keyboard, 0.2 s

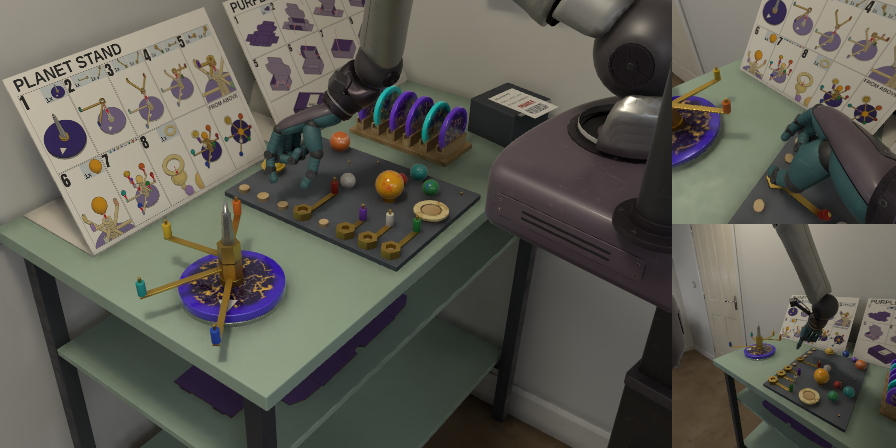R -75 679 1141, -16 91 -39, -93 -1 37, 25, tips 15 19 124, 15 75 125, 6 44 74, -10 40 66, -21 39 59. Base. Camera 764, 0 56 83, 100 0 0

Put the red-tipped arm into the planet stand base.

> d10 f10 w8 q7
